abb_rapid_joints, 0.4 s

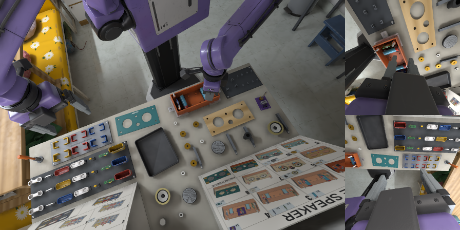R joints 161 -16 -59 110 52 -89 -38, 335 -483 286, 0 0 -100, 0 -100 0, 94. L joints 115 6 70 93 90 87 -80, 429 -62 116, 0 0 -100, 73 -69 0, 32. Torso joints 636. Base. Camera 643 -291 685, -36 11 -93, 54 83 -11
T_ROB_R: MoveAbsJ [160.5,-16.0,-59.2,109.9,52.1,-89.4,-38.0], vmax, fine, tool0;
T_ROB_R: g_MoveTo 94.0;
T_ROB_L: MoveAbsJ [115.2,6.5,70.3,92.9,89.7,87.4,-80.5], vmax, fine, tool0;
T_ROB_L: g_MoveTo 31.6;
Set_torso [636.1];
Set_base [0.0,0.0,0.0];

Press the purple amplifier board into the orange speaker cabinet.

T_ROB_R: MoveAbsJ [160.5,-16.1,-59.2,110.0,52.1,-89.3,-38.0], vmax, fine, tool0;
T_ROB_L: MoveAbsJ [115.5,17.2,65.4,93.1,89.2,87.5,-45.1], vmax, fine, tool0;
